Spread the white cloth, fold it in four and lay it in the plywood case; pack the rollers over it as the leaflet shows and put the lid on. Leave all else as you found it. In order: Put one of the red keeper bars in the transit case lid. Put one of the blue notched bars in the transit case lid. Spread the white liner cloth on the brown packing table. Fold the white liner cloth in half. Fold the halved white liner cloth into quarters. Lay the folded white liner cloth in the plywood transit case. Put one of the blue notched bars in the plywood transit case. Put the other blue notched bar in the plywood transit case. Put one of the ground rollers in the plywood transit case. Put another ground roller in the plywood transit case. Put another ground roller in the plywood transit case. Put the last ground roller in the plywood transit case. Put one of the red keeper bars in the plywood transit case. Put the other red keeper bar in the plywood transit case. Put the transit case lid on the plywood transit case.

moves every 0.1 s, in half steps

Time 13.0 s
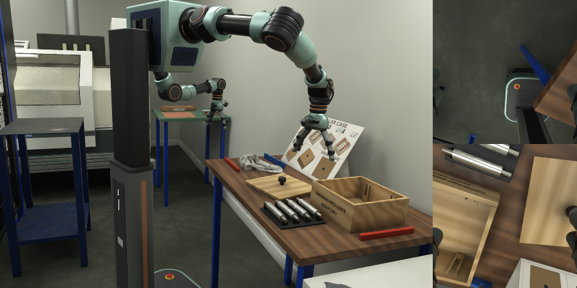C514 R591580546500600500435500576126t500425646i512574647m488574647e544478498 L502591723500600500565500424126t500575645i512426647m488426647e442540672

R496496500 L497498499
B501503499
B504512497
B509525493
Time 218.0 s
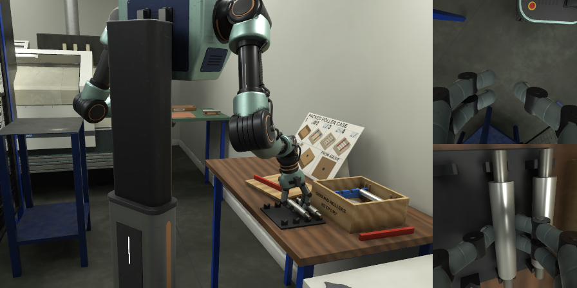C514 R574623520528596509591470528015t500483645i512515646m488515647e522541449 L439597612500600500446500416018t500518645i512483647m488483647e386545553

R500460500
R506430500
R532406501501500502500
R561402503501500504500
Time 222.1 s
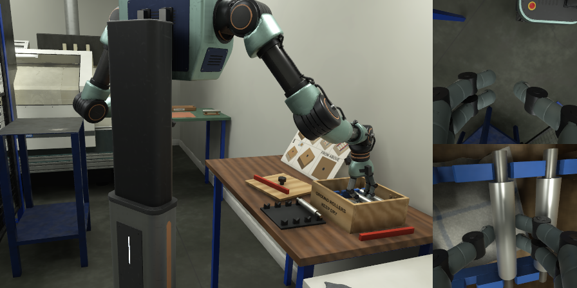C514 R632615526519598506593480529018t500482645i512517647m488517647e567535469 L439597612500600500446500416018t500518645i512483647m488483647e386545553

Rt500497500i500503500m500503500
Rt500497500i500503500
Rm500502500
Ri500502500m500503500
hold
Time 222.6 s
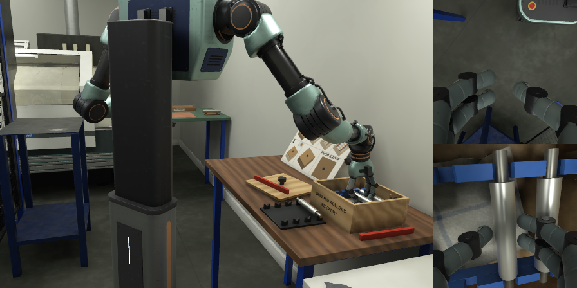C514 R632615526519598506594480529026t500479645i512521647m488522647e567535469 L439597612500600500446500416018t500518645i512483647m488483647e386545553

Rt500499501i500501500
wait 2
Rt500499500
R497492499
R492466496
R483438494t500498500i500502500m500502500
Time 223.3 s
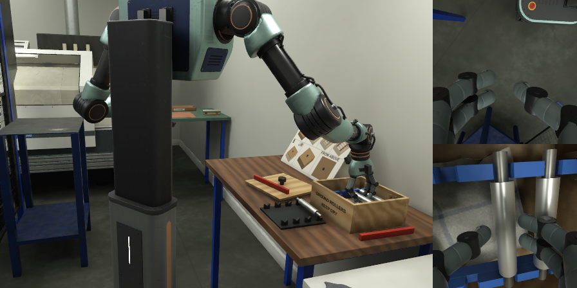C514 R632612526519598506593480529028t500477646i512522647m488522647e567534467 L439597612500600500446500416018t500518645i512483647m488483647e386545553

R458422490501500497500
R431420487502500495500i500502500
R400438484502500493500
R380460483503500490500
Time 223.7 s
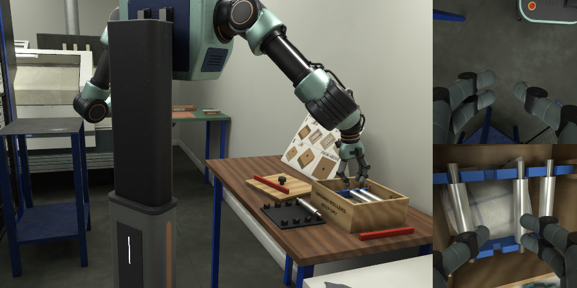C514 R619597524523597507593476529032t500475646i512524647m488524647e569523451 L439597612500600500446500416018t500518645i512483647m488483647e386545553

R370482485505500490500
R372498488505500490500
R383520490504502488500
R401538492504502488500
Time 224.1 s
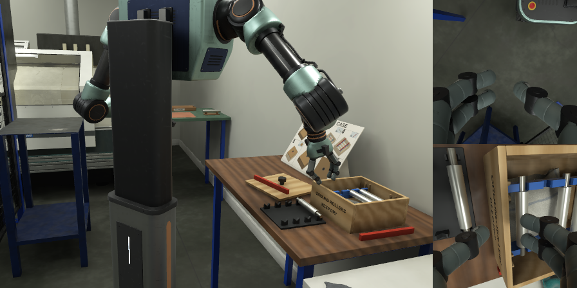C514 R593597521532594510590467528032t500475646i512524647m488524647e555526440 L439597612500600500446500416018t500518645i512483647m488483647e386545553

R415552496505500490500
R432560500503500490500
R456548502
R481524501
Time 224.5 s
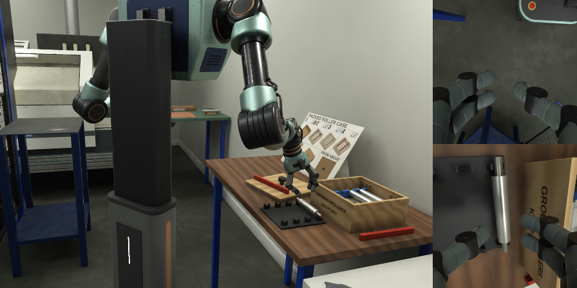C514 R578608521538592511588461527032t500475646i512524647m488524647e526538443 L439597612500600500446500416018t500518645i512483647m488483647e386545553

hold
R503502497500500500500
R501500497
hold
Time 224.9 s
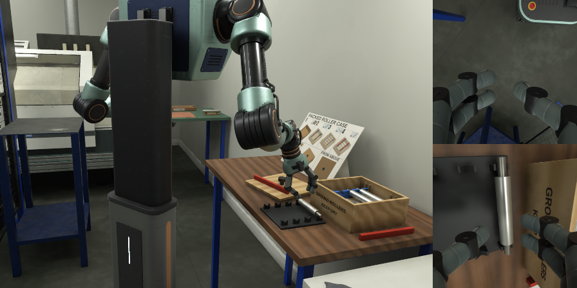C514 R578609521538592511588460527032t500475646i512524647m488524647e525538444 L439597612500600500446500416018t500518645i512483647m488483647e386545553

R505516502
R519546506
R527562509502500499500
R527562509
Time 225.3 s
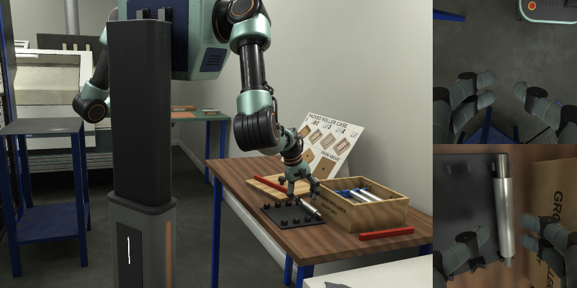C514 R582617522538592512588460527032t500475646i512524647m488524647e525541448 L439597612500600500446500416018t500518645i512483647m488483647e386545553

R518542504
R507516502
hold
Rt500501500i500498500m500498500
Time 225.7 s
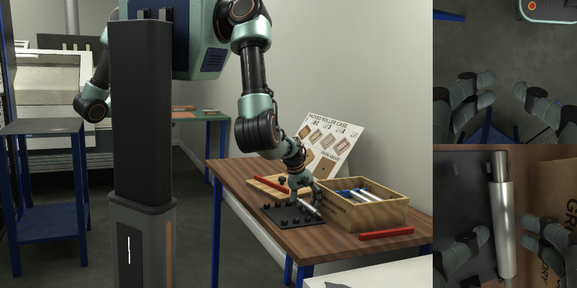C514 R584623523538592512588460527032t500475646i512524647m488524647e525542451 L439597612500600500446500416018t500518645i512483647m488483647e386545553

Rt500505500i500494500m500494500
hold
Rt500505500i500494500m500493500
Rt500505500i500494500m500493499
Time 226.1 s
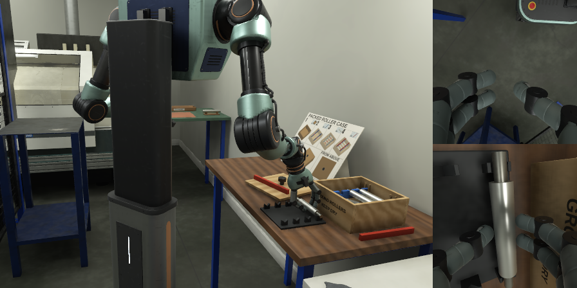C514 R584623523538592512588460527021t500480645i512518647m488518647e525542451 L439597612500600500446500416018t500518645i512483647m488483647e386545553

R499500498t500505500i500494500m500493499
R499500498t500507497i500494497m500493497
Rt500519491i500485493m500484493
Rt500530483i500476488m500475488
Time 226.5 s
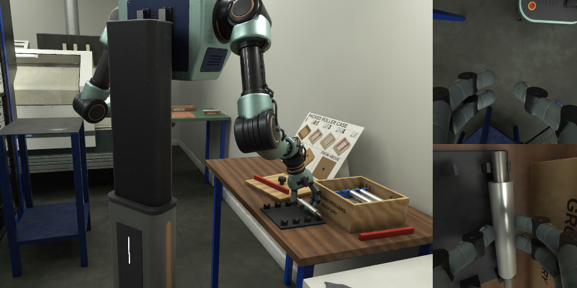C514 R584623523538592512588460527017t500482645i512516647m488516647e526542451 L439597612500600500446500416018t500518645i512483647m488483647e386545553

Rt500531482i500475488m500474488
Ri500475488
Rm500474487
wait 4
R502496499
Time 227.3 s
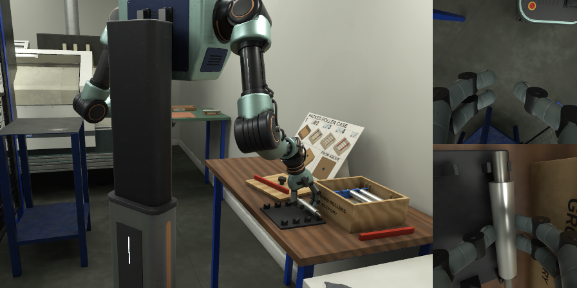C514 R584623523538592512588460527015t500484644i512516646m488516647e525542451 L439597612500600500446500416018t500518645i512483647m488483647e386545553

hold
hold
hold
R499466498
R502432499
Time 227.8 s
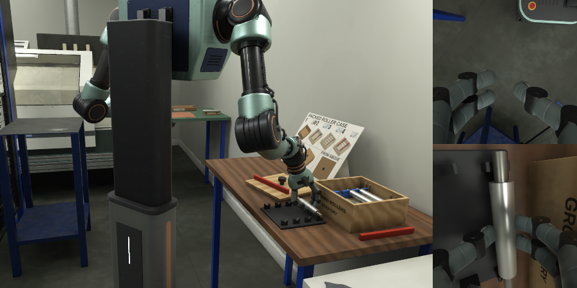C514 R585621523538592512588460527015t500484644i512516646m488516647e526542450 L439597612500600500446500416018t500518645i512483647m488483647e386545553

R516410496498498507500
R531402492496498517500
R552410496493498522500
R570428497492498524500
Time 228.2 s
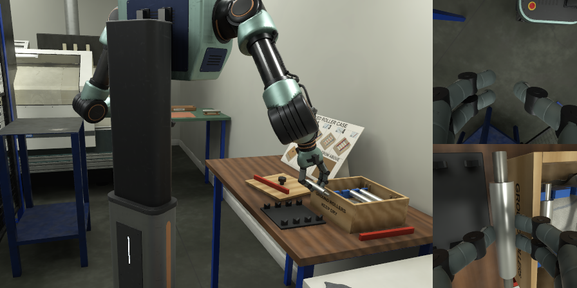C514 R589604522531594511590467528015t500484644i512516646m488516647e549531442 L439597612500600500446500416018t500518645i512483647m488483647e386545553

R585446500493498528500
R604472504495500532500
R615498504497500531500
R606510503501500525500
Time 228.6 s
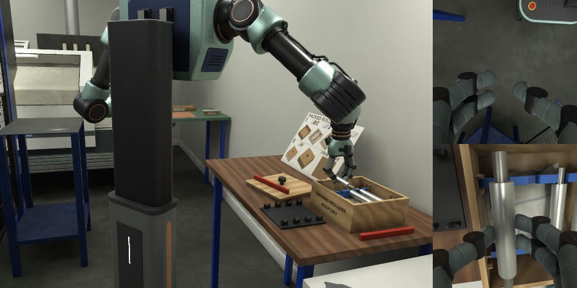C514 R612597522507600506595491530015t500484644i512516646m488516647e572520450 L439597612500600500446500416018t500518645i512483647m488483647e386545553

R578514503501500521500
R543508501
R511500500501500502500
hold
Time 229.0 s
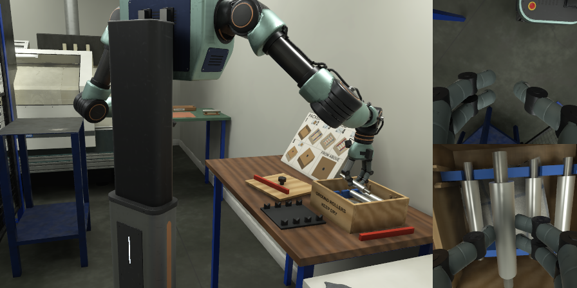C514 R623599523497600507595501530015t500484644i512516646m488516647e574524459 L439597612500600500446500416018t500518645i512483647m488483647e385545553

hold
hold
hold
R496496501
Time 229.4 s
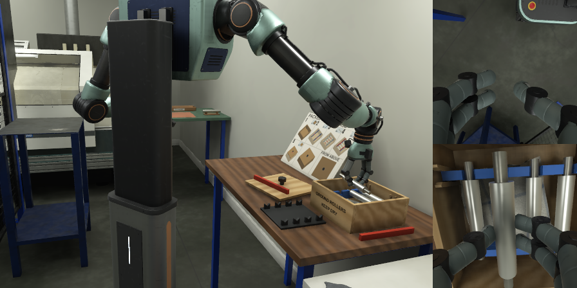C514 R622599523498600507595500530015t500484644i512516646m488516647e574524459 L439597612500600500446500416018t500518645i512483647m488483647e385545553

hold
hold
hold
R496516500
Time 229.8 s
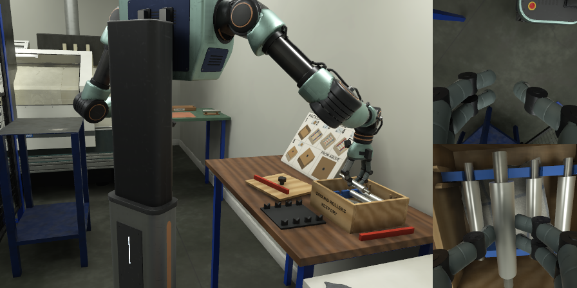C514 R622599523498600507595500530015t500484644i512516646m488516647e574524459 L439597612500600500446500416018t500518645i512483647m488483647e386545553

R494538502
R494546502
R496536501
R497524499
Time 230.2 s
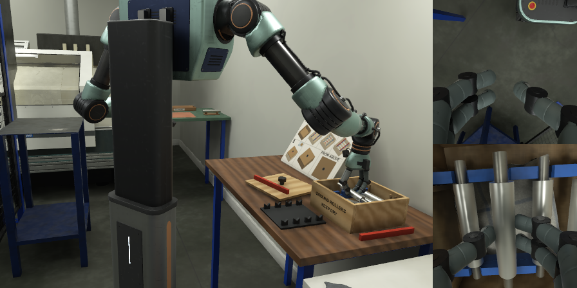C514 R622609524498600507595500530015t500484644i512516646m488516647e570530463 L439597612500600500446500416018t500518645i512483647m488483647e386545553

R498516494497500499500
R498512494492500496500
R497510499488500496500
R496510501490500497500
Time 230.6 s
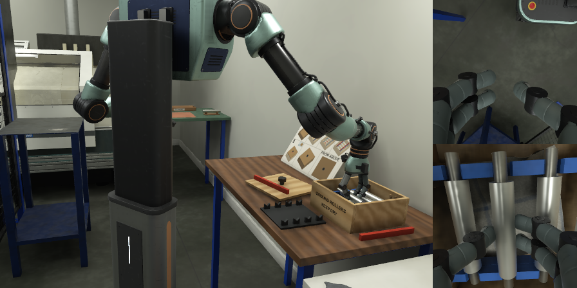C514 R622613523499600501595500530015t500484644i512516646m488516647e568533467 L439597612500600500446500416018t500518645i512483647m488483647e386545553

R497512503
hold
hold
Rt500529484i500474487m500473487
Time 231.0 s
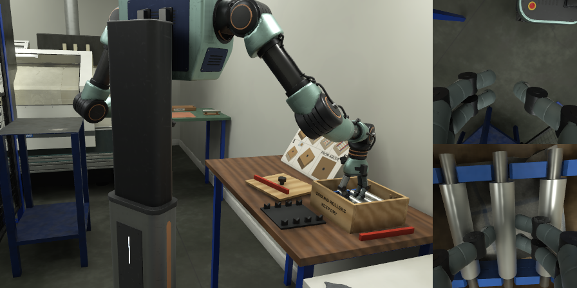C514 R622614523500600501595500530015t500484644i512516646m488516647e567534469 L439597612500600500446500416018t500518645i512483647m488483647e386545553

hold
R497500499t500523489i500480491m500479491
Rt500508497i500493498m500493498
Rt500499500i500501500m500501500
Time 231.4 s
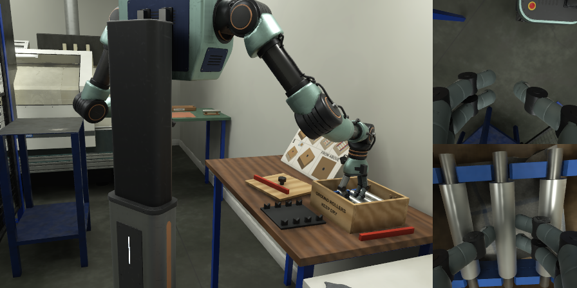C514 R622614523500600501595500530017t500483645i512517647m488517647e567534469 L439597612500600500446500416018t500518645i512483647m488483647e386545553

Rt500498500i500502500m500502500
R497500499t500497500i500503500m500503500
Rt500497500
Rt500498499i500502499m500502499
